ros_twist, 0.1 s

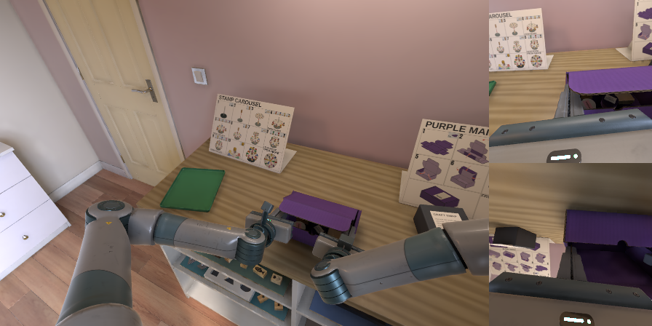R 665 53 90, 90 -7 -43, 11 99 6, 2. L 680 255 92, 91 -5 -42, -2 -100 6, 2. Base. Camera 128 67 755, 68 39 -62, 43 -90 -10

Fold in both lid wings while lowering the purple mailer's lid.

right_twist: {linear: {x: 0.000, y: 0.000, z: 0.000}, angular: {x: 0.00, y: 0.00, z: 0.00}}
right_gripper: {position: 0.000}
left_twist: {linear: {x: 0.000, y: -0.001, z: 0.000}, angular: {x: 0.06, y: 0.03, z: 0.05}}
left_gripper: {position: 0.018}
cmd_vel: {linear: {x: 0.000, y: 0.000}, angular: {z: 0.00}}
